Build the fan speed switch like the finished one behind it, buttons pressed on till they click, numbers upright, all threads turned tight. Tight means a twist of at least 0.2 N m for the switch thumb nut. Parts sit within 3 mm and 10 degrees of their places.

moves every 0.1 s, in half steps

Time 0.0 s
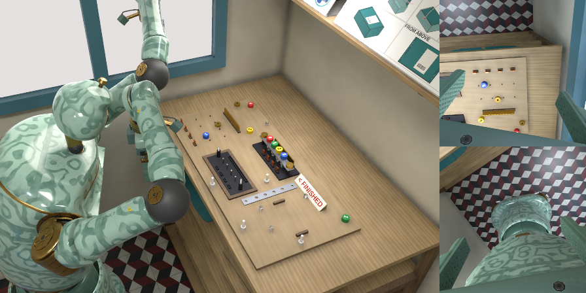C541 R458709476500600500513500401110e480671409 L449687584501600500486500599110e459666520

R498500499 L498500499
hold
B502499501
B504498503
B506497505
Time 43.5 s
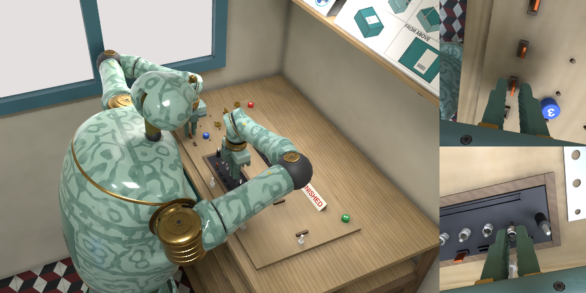C541 R520755514501600501543500410010e552688450 L481761572500600500591500542016e412700592

R500504500 L500504500502498501500
L500502500
L500500500500500500500
hold
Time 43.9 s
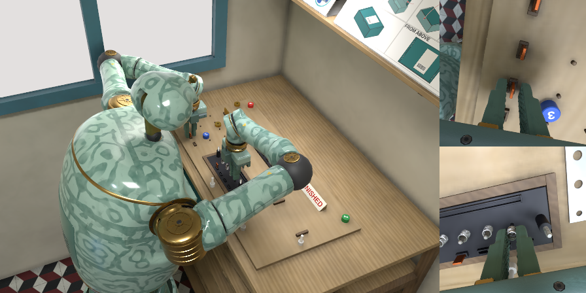C541 R521756514501600501543500410010e552688450 L481762572499600500591500542016e412700592

hold
L498500499500500500484
hold
hold
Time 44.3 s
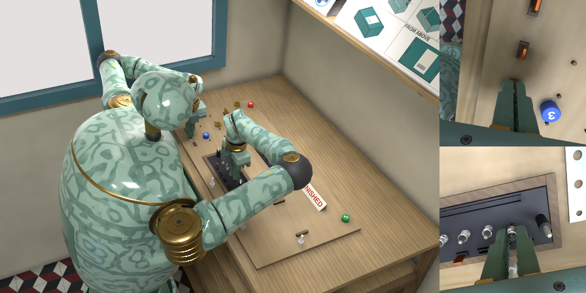C541 R521756514501600501543500410010e552688450 L481762572500600500591500542002e412700592

hold
R498500499
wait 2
R500510500
R500520500
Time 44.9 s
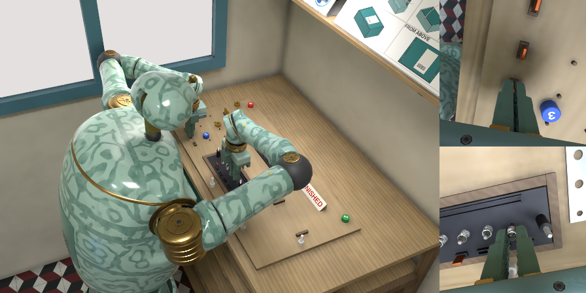C541 R521757514501600501543500410010e552689450 L481762572500600500591500542002e412700592

R498520499e502520501
R498512499
R500506500
R500504500500500500510 L501496498
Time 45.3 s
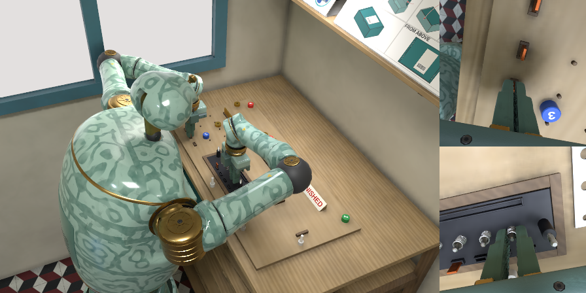C541 R521760515501600501543500410010e552691450 L481762572500600500591500542002e412700592

L501482498
L502466494
L515460473
R498496499 L526464449
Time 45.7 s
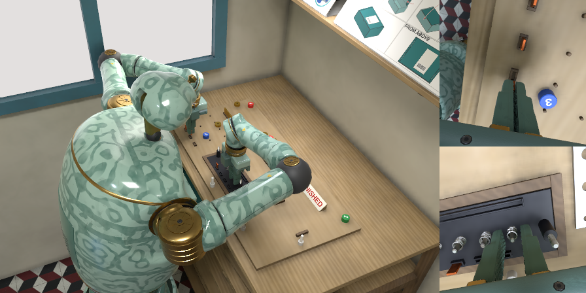C541 R521760515501600501543500410020e552692450 L482756570500600500591500542002e414700593

R500480497 L540470432
R500462497 L545476420
R502444488 L547482415e605498511
R503436474 L549486413
